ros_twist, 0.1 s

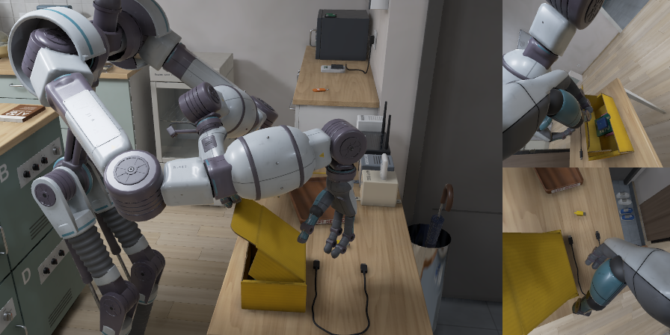R 755 -269 156, -32 -50 -80, 46 66 -59, 95, tips 21 0 153, 30 116 155, 6 115 154. L 528 -244 222, 40 8 -91, -36 93 -7, 0, tips 21 -52 152, 30 -64 155, 6 -62 153. Base. Camera 931 -1297 820, -29 86 -42, 95 31 0

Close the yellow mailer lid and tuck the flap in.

right_twist: {linear: {x: -0.034, y: 0.099, z: -0.060}, angular: {x: -0.45, y: 0.39, z: -0.30}}
right_gripper: {position: 0.095}
right_thumb: {thumb_x: 0.000, thumb_y: 0.000, thumb_z: 0.000}
right_index: {index_x: 0.000, index_y: 0.000, index_z: 0.000}
right_middle: {middle_x: 0.000, middle_y: 0.000, middle_z: 0.000}
left_twist: {linear: {x: 0.000, y: 0.000, z: 0.000}, angular: {x: 0.00, y: 0.00, z: 0.00}}
left_gripper: {position: 0.000}
left_thumb: {thumb_x: 0.000, thumb_y: 0.000, thumb_z: 0.000}
left_index: {index_x: 0.000, index_y: 0.000, index_z: 0.000}
left_middle: {middle_x: 0.000, middle_y: 0.000, middle_z: 0.000}
cmd_vel: {linear: {x: 0.000, y: 0.000}, angular: {z: 0.00}}
